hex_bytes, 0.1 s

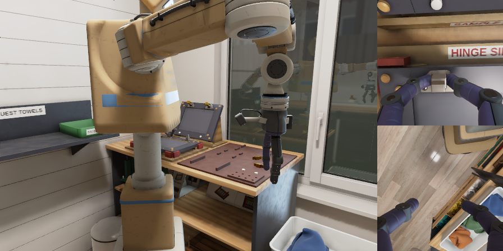R 193 220 561, 0 100 0, 10 0 100, 61, tips 0 -39 146, 0 38 147. L -131 384 1659, 9 98 15, 77 3 -64, 15, tips 0 14 144, 0 -17 146. Base. Camera 1310, 0 19 98, 100 0 0

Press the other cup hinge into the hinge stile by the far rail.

80180B7FD80080080084E80080080080080080080C7FA7D2800800800FFF80080080080080C7F3800800800
